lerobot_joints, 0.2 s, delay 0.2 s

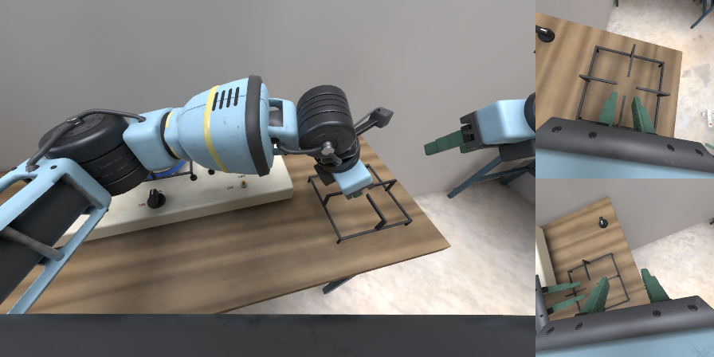R joints 123 76 -72 132 -98 87 51, 461 -324 177, 49 4 -87, 8 -100 0, 56. L joints 112 2 -82 95 -106 68 18, 447 -179 81, 13 -51 -85, -97 -25 -1, 26. Torso joints 375. Base. Head 0 52. Camera 201 0 419, 62 0 -79, 0 -100 0
{"right_j1.pos": 123.1, "right_j2.pos": 75.6, "right_j3.pos": -72.4, "right_j4.pos": 131.9, "right_j5.pos": -98.5, "right_j6.pos": 86.9, "right_j7.pos": 51.3, "right_grip.pos": 51, "left_j1.pos": 112.5, "left_j2.pos": 1.8, "left_j3.pos": -82.3, "left_j4.pos": 95.0, "left_j5.pos": -105.9, "left_j6.pos": 67.8, "left_j7.pos": 17.7, "left_grip.pos": 24, "t1.pos": 374.5, "forward.pos": 0.0, "left.pos": 0.0, "turn_left.pos": 0.0, "pan.pos": 0.1, "tilt.pos": 52.0}

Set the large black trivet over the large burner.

{"right_j1.pos": 123.1, "right_j2.pos": 75.6, "right_j3.pos": -72.4, "right_j4.pos": 131.9, "right_j5.pos": -98.5, "right_j6.pos": 86.9, "right_j7.pos": 51.3, "right_grip.pos": 51, "left_j1.pos": 111.2, "left_j2.pos": 1.8, "left_j3.pos": -83.2, "left_j4.pos": 94.7, "left_j5.pos": -106.6, "left_j6.pos": 66.9, "left_j7.pos": 17.4, "left_grip.pos": 24, "t1.pos": 374.5, "forward.pos": 0.0, "left.pos": 0.0, "turn_left.pos": 0.0, "pan.pos": 0.3, "tilt.pos": 52.0}
